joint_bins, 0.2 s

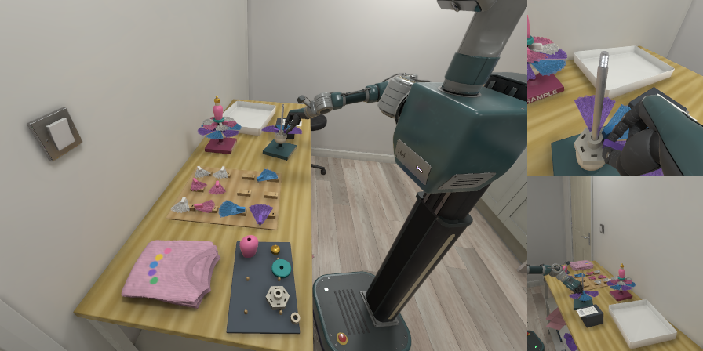R joints 102 129 -119 121 30 -45 100, 303 -570 119, 46 6 -89, 28 -96 8, 0, tips 16 34 124, 16 56 125, 7 44 66, -10 42 58, -21 41 53. Torso joints 707. Base. Camera 534 480 634, -9 -80 -60, -99 10 2

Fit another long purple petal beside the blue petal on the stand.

106 124 139 115 154 165 98 0 128 128 128 128 128 128 128 128 128 128 128 128 128 128 128 128 128 128 128
